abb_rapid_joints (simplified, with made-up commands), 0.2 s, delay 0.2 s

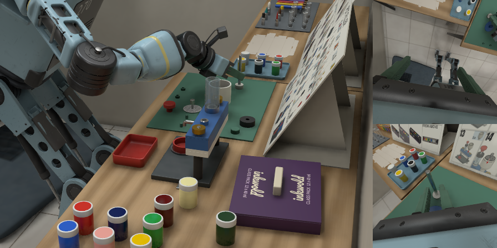R joints 88 41 -81 110 -147 35 38, 562 -46 50, 58 62 -54, 73 -68 0, 22. L joints 153 54 -84 119 127 -108 73, 353 238 357, 0 0 -100, 0 -100 0, 110. Torso joints 391. Camera 849 -1649 703, -23 86 -45, 96 26 1
T_ROB_R: MoveAbsJ [88.1,41.1,-81.5,110.4,-146.9,35.5,38.5], v10, fine, tool0;
T_ROB_R: g_MoveTo 21.7;
T_ROB_L: MoveAbsJ [153.3,54.0,-83.8,119.3,126.6,-108.3,72.7], v10, fine, tool0;
T_ROB_L: g_MoveTo 110.0;
Set_torso [390.9];

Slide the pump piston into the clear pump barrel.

T_ROB_R: MoveAbsJ [91.7,40.3,-83.2,110.3,-141.5,39.3,36.8], v80, fine, tool0;
T_ROB_L: MoveAbsJ [153.3,54.1,-83.8,119.4,126.5,-108.3,72.6], v10, fine, tool0;
